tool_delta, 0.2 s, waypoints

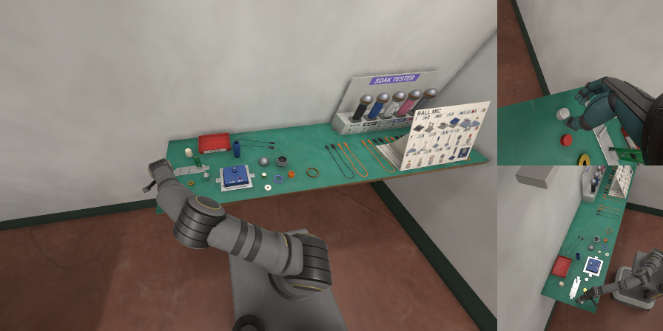R -378 639 421, 0 100 0, -64 0 77, 36, tips 13 15 105, 20 64 105, 6 63 105. Base. Camera 1469, 0 78 63, 100 0 0

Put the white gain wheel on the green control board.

R500499509500500500495t500507499i500498500m500497499
